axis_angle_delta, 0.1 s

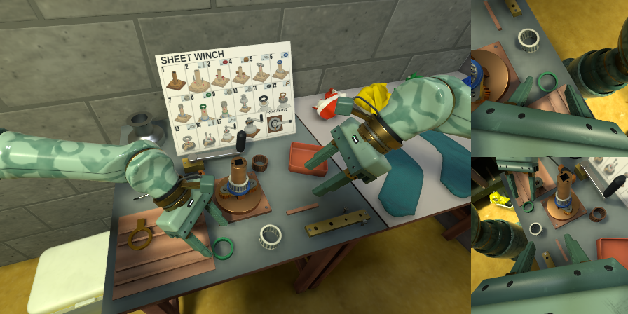R 482 -126 944, -6 58 -82, 99 11 0, 58. L 387 75 836, -18 -55 -82, -95 31 0, 64. Base. Head 6 46. Camera 179 8 1297, 69 7 -72, 10 -100 0

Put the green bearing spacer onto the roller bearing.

right position: -1.2 -2.1 0.8; rotation: -0.01 0.17 0.98 3.0
left position: -0.1 -0.2 -0.7; rotation: -0.69 -0.43 0.58 0.1
base: 0.0 0.0 0.0
head: 0.1 0.0
